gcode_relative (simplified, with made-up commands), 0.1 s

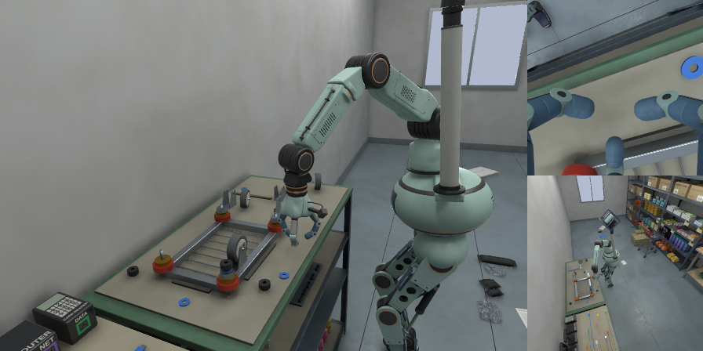R 316 498 68, -1 0 -100, 79 62 -1, 40, tips 0 -29 133, 24 14 132, -24 14 132. Base. Camera 22 1369 607, 39 -86 -34, -92 -40 -4

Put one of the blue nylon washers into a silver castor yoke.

G91 G1 X0.0 Y0.0 Z0.0 A0.0 B0.0 C0.0 S36.7
M100 (index) 7.4 4.2 3.2
M100 (middle) -6.5 4.2 3.1
M100 (base) 1.1 13.9 0.0
